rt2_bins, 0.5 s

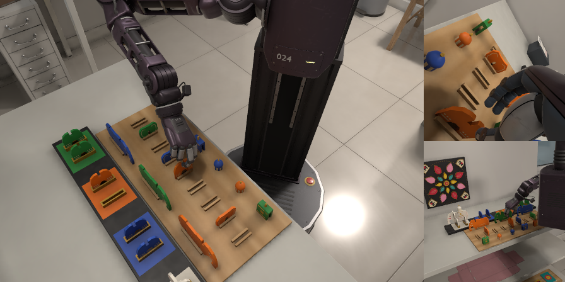R 362 -223 866, 24 -11 -97, 55 83 4, 24, tips 12 20 105, 20 58 105, 6 57 105, -8 34 55, -18 33 50. Base. Camera 791 -8 1536, -59 -19 -79, -29 96 -1

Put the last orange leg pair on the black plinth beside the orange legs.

0 128 129 108 127 127 128 216 128 134 129 128 125 128 128 123 128 128 128 128 128 128 128 128 128 128
